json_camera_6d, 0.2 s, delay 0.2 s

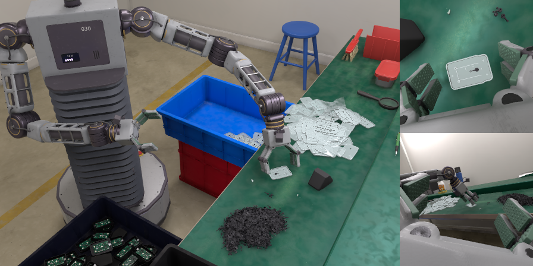R -151 -10 1435, 95 -6 -29, -6 92 -39, 112. L 288 124 1452, 17 97 18, -95 21 -23, 102. Camera 1023, -3 -79 -61
{"right": {"position": [-0.151, -0.010, 1.435], "rotation": [-0.294, -0.387, -0.874, -0.058, 0.920, -0.388], "gripper": 0.112}, "left": {"position": [0.288, 0.124, 1.452], "rotation": [0.261, 0.128, -0.957, -0.951, 0.206, -0.232], "gripper": 0.102}}

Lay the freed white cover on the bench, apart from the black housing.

{"right": {"position": [-0.151, -0.010, 1.435], "rotation": [-0.294, -0.387, -0.874, -0.058, 0.920, -0.388], "gripper": 0.112}, "left": {"position": [0.263, 0.051, 1.446], "rotation": [0.264, 0.134, -0.955, -0.950, 0.205, -0.234], "gripper": 0.112}}
